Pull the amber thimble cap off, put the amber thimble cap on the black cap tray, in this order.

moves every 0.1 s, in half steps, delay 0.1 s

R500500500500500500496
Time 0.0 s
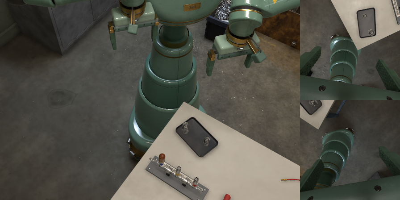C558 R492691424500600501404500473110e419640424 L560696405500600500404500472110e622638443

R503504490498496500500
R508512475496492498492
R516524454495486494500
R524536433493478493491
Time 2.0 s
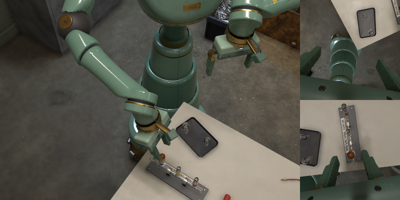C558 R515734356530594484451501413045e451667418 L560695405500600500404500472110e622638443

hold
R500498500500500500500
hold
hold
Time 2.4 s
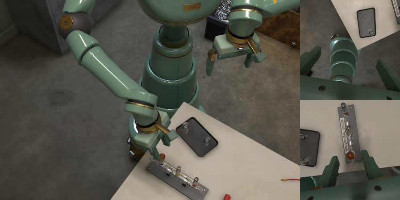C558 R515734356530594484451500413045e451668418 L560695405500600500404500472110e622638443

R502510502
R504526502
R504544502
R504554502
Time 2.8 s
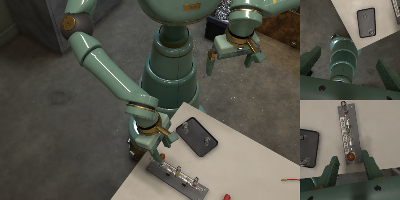C558 R516738356530594484451500413045e453669418 L560695405500600500404500472110e622638443

R502554502
R500542502
R500524500
R500510502
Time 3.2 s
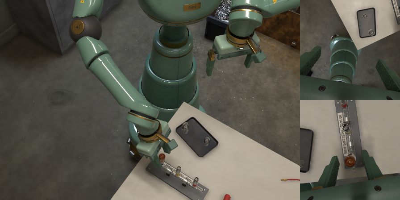C558 R516748356530594484451501413045e458673419 L560695405500600500404500472110e622638443

hold
R498500500500500500460
R500498500500500500460
R500500500500500500470
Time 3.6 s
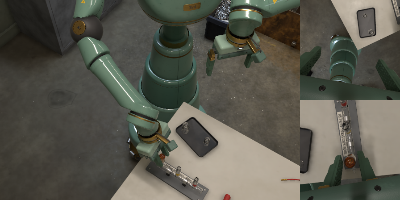C558 R516749356530594484451500413019e459673420 L560695405500600500404500472110e622638443

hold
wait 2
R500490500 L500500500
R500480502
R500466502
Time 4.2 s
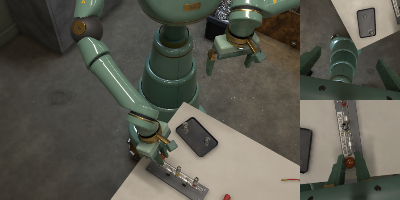C558 R516749356530594484451500413019e458673420 L560696405500600500404500472110e622638443

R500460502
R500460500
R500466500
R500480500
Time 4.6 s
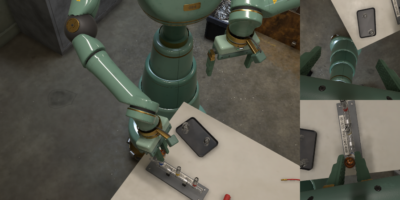C558 R516741356530594484451500413020e455671419 L560696405500600500404500472110e622638443

hold
hold
R513500513
R529498527
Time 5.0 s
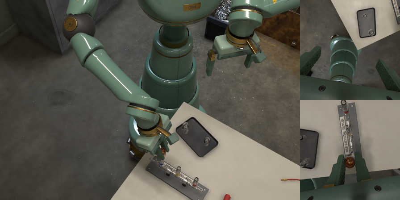C558 R516739356530594484451500413019e454670418 L560696405500600500404500472110e622638443

R546498544
R558500557
R567504566
R571510570
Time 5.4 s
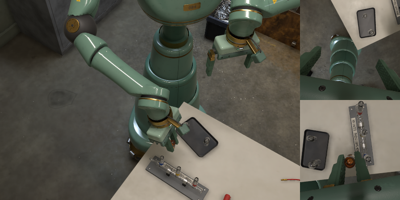C558 R525739364530594484451500413019e455672420 L560696405500600500404500472110e622638443

R571520570
R569532566
R560544559
R549546548
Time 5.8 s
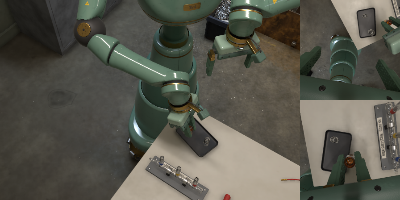C558 R540743379530594484451501413019e462677423 L560696405500600500404500472110e622638443

R533540535
R520526522
R509514511
hold
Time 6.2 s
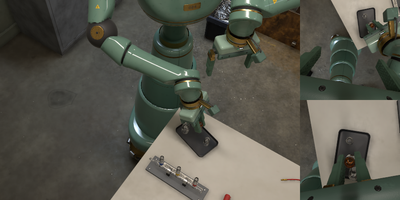C558 R548751386530594484451501413019e468682426 L560696405500600500404500472110e622638443

hold
hold
R500516500
R498536500
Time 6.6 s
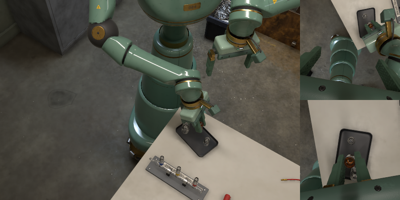C558 R548752387530594484451501413019e469682426 L560696405500600500404500472110e622638443

R498552502
R498556502
R500548502
R500534500
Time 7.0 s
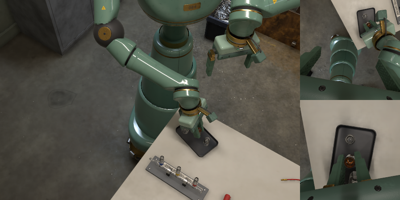C558 R548763387530594484451501413019e473684429 L560696405500600500404500472110e622638443

R500522502
R498514502
hold
hold
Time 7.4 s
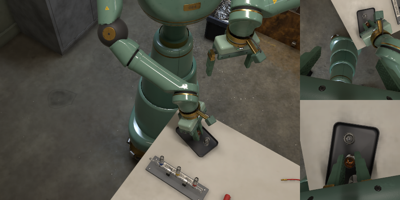C558 R548768387530594484451501413019e475685430 L560696405500600500404500472110e622638443

hold
R498502500500500500521
hold
hold
hold
